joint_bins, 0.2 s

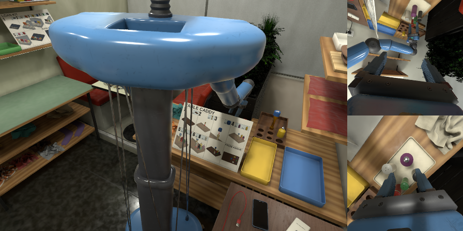R joints 26 38 53 9 -106 32, 554 -407 121, -17 26 -95, 83 56 0, 54. L joints -14 31 109 60 -106 -41, 511 -86 437, -3 -85 -53, 100 -4 0, 94. Torso joints 846. Base. Camera -708 -158 915, 82 12 -56, 16 -99 2

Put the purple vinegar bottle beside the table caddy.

123 128 127 125 122 108 147 128 128 128 128 128 128 255 128 128 128 128
